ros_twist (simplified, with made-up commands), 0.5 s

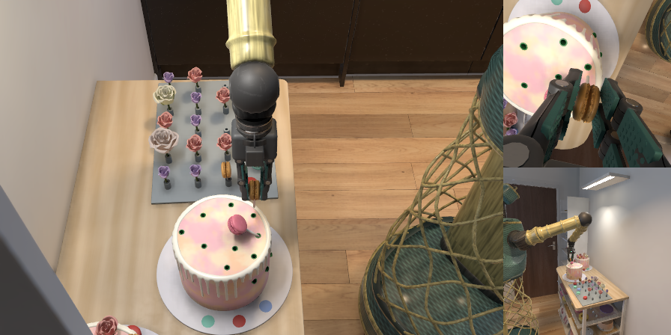R 637 -240 256, 10 15 -98, -83 56 0, 23. Camera 1009 277 1169, -34 -49 -80, -82 58 0

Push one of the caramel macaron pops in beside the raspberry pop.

twist: {linear: {x: 0.000, y: -0.004, z: -0.077}, angular: {x: 0.00, y: 0.00, z: -0.02}}
gripper: {position: 0.020}
